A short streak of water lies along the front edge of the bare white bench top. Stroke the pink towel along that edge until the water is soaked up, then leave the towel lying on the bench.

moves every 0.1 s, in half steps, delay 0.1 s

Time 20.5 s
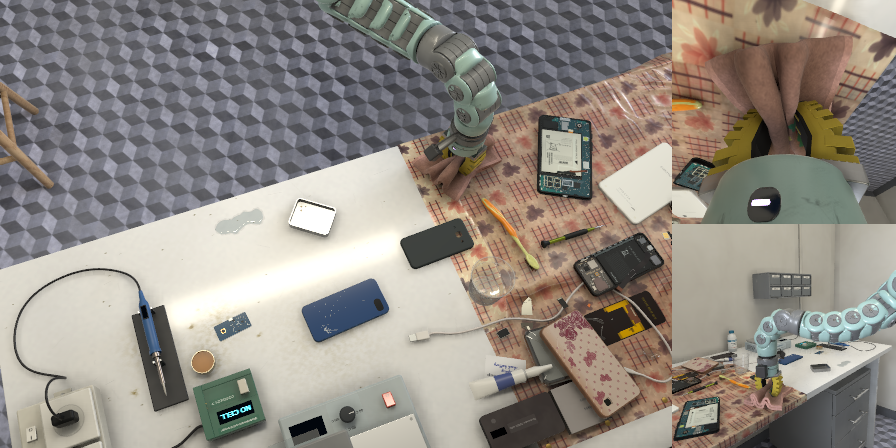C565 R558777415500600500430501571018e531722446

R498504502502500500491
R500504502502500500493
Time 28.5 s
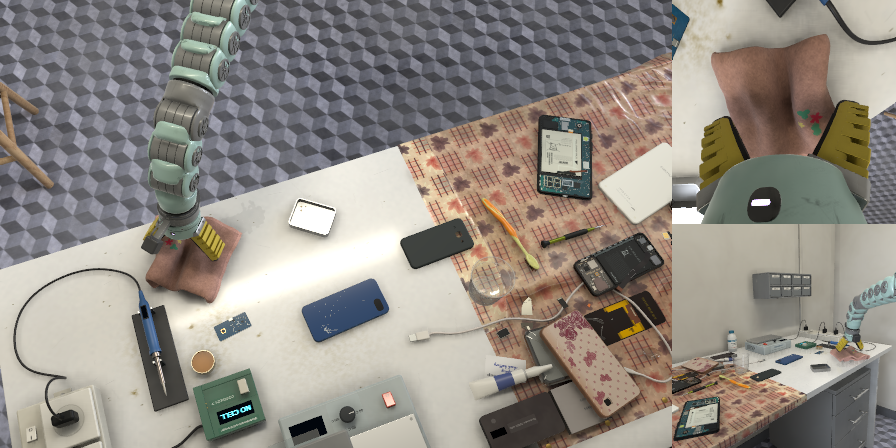C565 R428770366492596474403498524087e443703415

R500426498e486426504
R500420500
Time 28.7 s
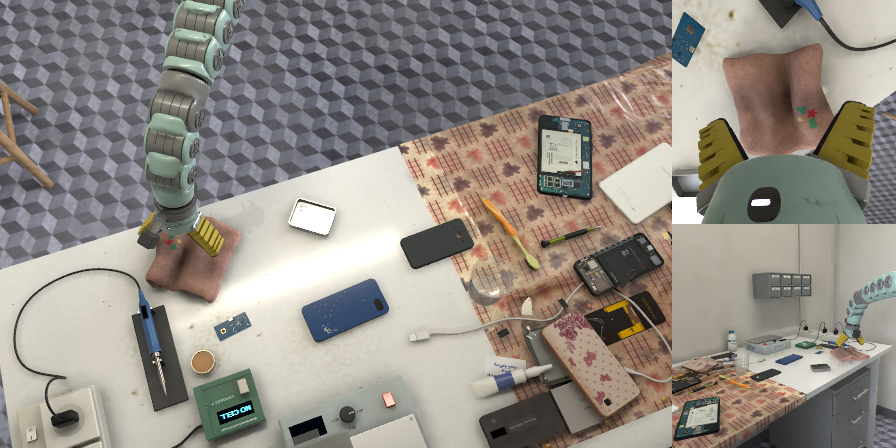C565 R428763365491596473403498524087e442695416

R500422500
R502436502
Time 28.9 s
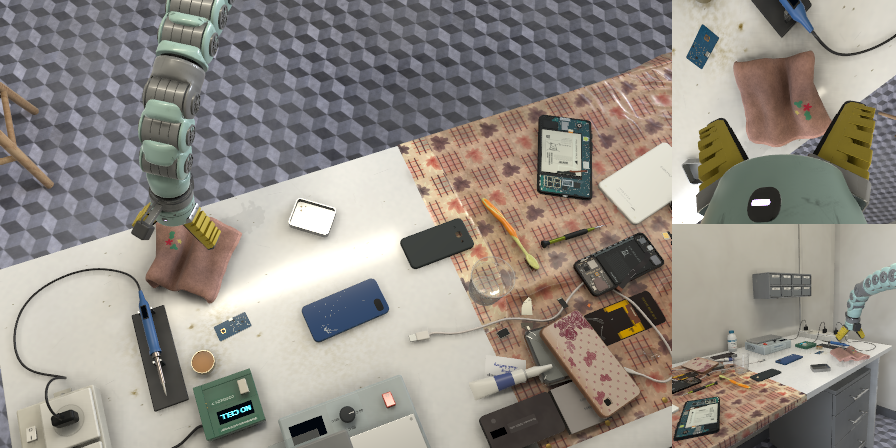C565 R428755366491596473403498524087e441688417

R500452500e496482508
R502474498e498500504
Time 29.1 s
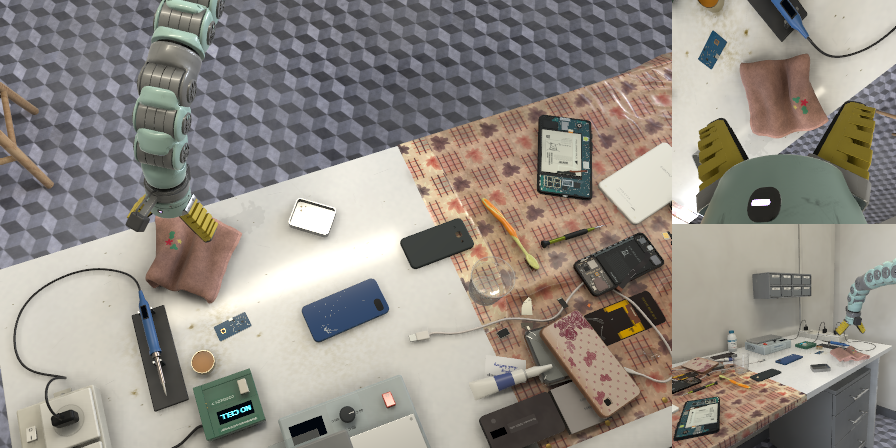C565 R428749366491596473403498524087e441685418

hold
hold
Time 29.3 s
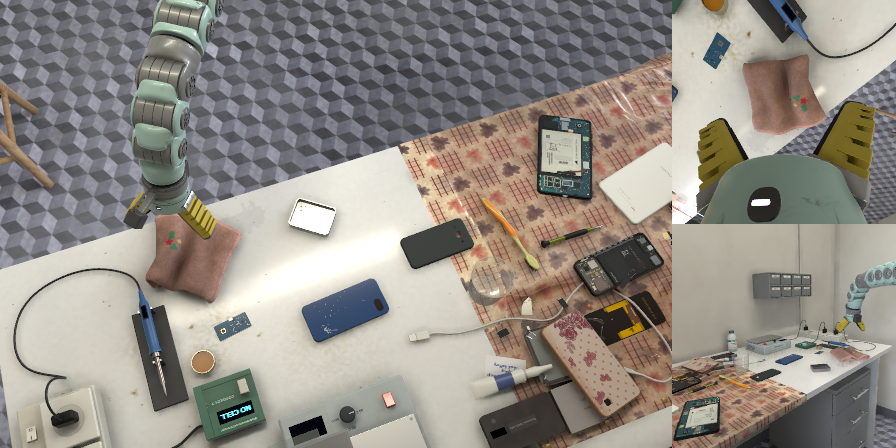C565 R428748366492596474403498524087e441685418

hold
hold
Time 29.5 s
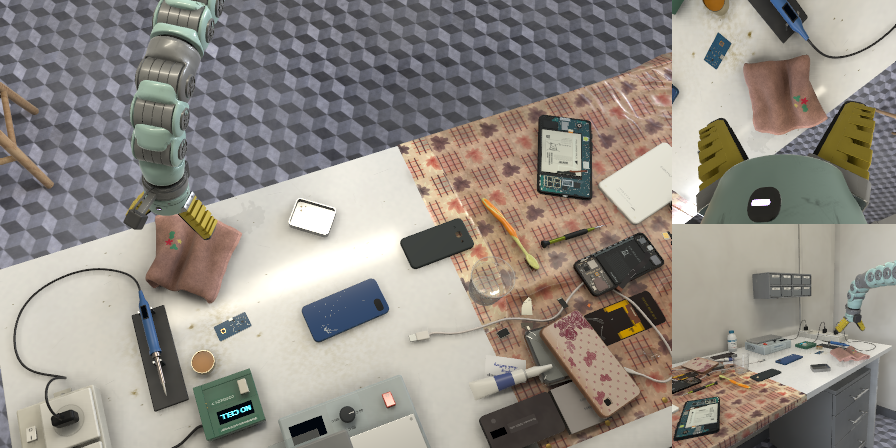C565 R428748366492596474403498524087e441686418

hold
hold
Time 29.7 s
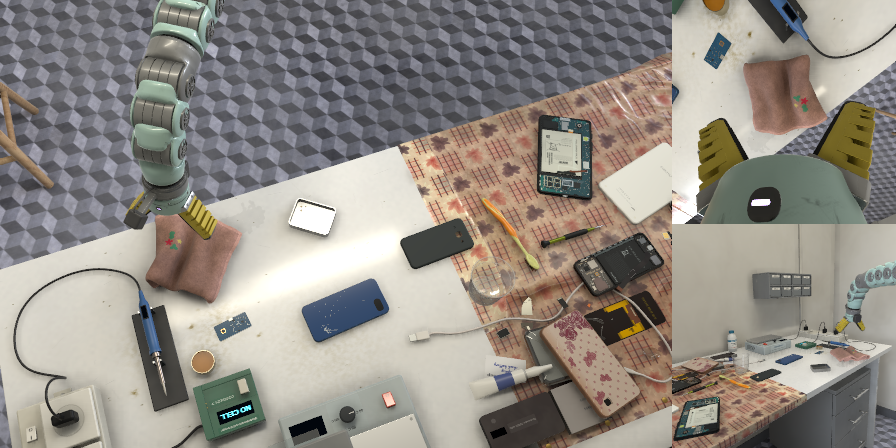C565 R428748366492596474403498524087e441686418

hold
hold
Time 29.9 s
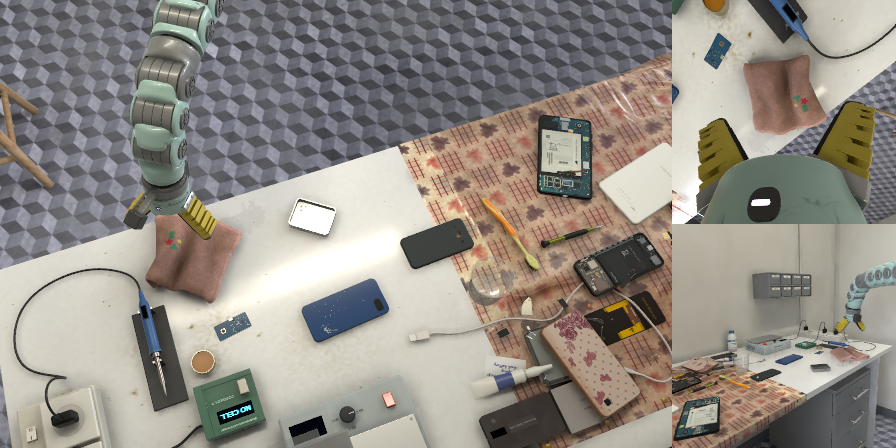C565 R428748366492596474403498524087e441686418

hold
hold
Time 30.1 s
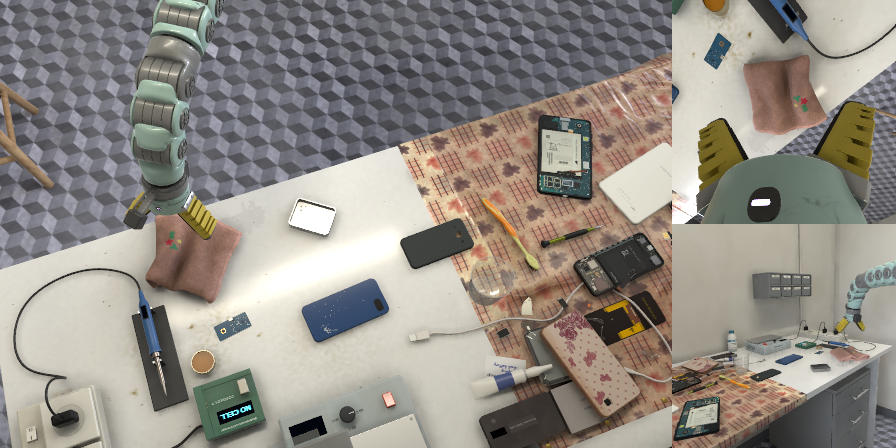C565 R428748366492596474403498524087e441686418

hold
hold
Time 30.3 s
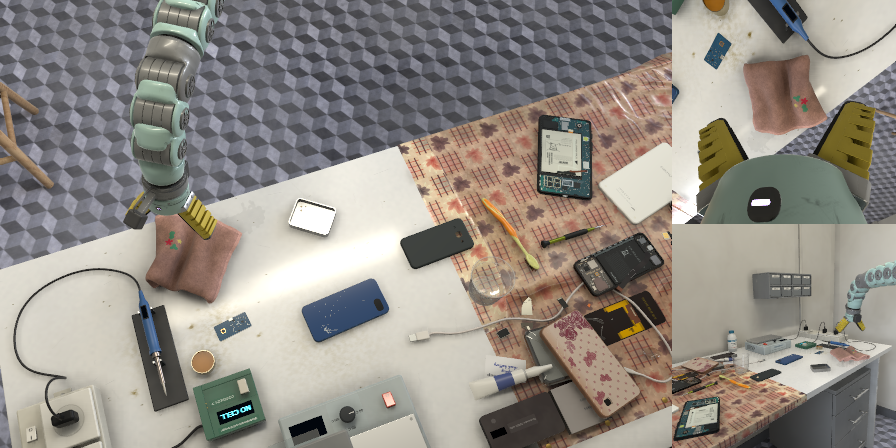C565 R428748366492596474403498524087e441686418

hold
hold
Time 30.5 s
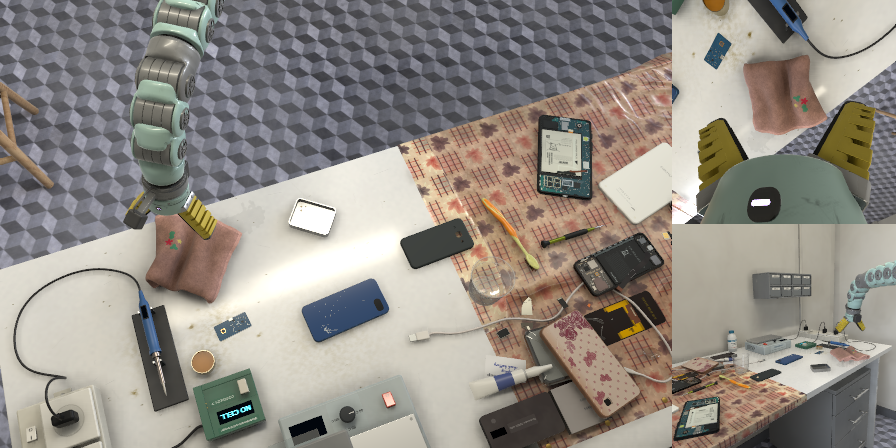C565 R428748366492596474403498524087e441686418

hold
hold
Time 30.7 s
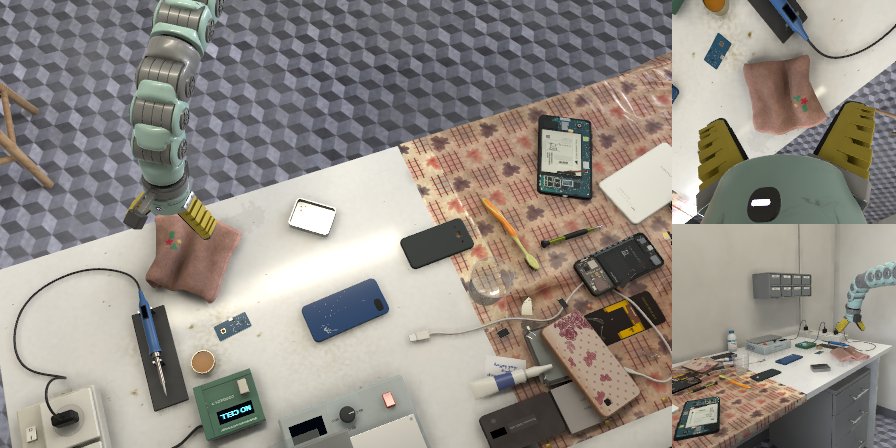C565 R428748366492596474403498524087e441686418

done
